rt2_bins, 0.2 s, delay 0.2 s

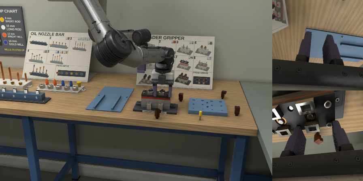R 391 -76 91, 1 1 -100, 100 -1 1, 55. L 257 155 125, 0 0 -100, -1 -100 0, 26. Base. Camera 500 -1310 573, -17 92 -36, 98 18 0

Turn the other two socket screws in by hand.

0 127 164 128 128 128 128 109 128 128 128 128 128 128 185 128 128 128
